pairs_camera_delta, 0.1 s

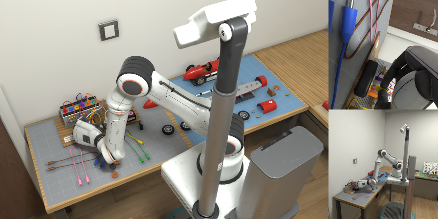R -333 66 1598, -1 -43 90, -100 0 -1, 0, tips 24 52 155, 26 77 157, 9 64 90, -14 61 80, -31 59 72. Base. Camera 1269, -1 -69 -73

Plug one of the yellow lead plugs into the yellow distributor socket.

position x=+1 y=+1 z=+1 rotation rx=+0.0 ry=+0.0 rz=+0.1 grip=+1 thumb thumb_x=+5 thumb_y=+25 thumb_z=-14 index index_x=+5 index_y=-23 index_z=-15 middle middle_x=+0 middle_y=+0 middle_z=-1 ring ring_x=+0 ring_y=+0 ring_z=+0 little little_x=+0 little_y=+0 little_z=+0 | base forward=+0 left=+0 turn_left=+0.0
